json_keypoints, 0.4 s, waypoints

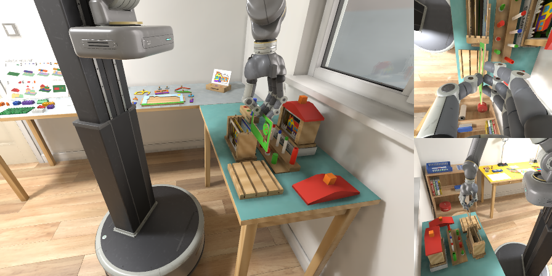R 513 25 254, 10 5 -99, 89 44 11, 0, tips 0 -11 175, 30 9 178, 0 9 177, -30 9 178. Base. Camera 514 -580 500, -26 82 -52, 96 30 0
{"arm": {"points": [501.0, 19.3, 372.8, 504.4, 21.1, 252.4, 522.2, 29.9, 254.7], "thumb": [0.0, -11.2, 175.3], "index": [30.3, 9.3, 177.8], "middle": [0.0, 9.2, 177.4], "ring": [-30.3, 8.9, 177.6]}, "base": [0.0, 0.0, 0.000]}

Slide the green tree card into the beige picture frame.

{"arm": {"points": [431.1, 165.2, 363.3, 434.4, 166.9, 243.0, 452.1, 175.9, 245.2], "thumb": [0.0, 10.9, 163.8], "index": [30.3, -2.1, 172.6], "middle": [0.0, -1.5, 172.8], "ring": [-30.3, -2.7, 172.8]}, "base": [0.1, 0.0, 0.000]}
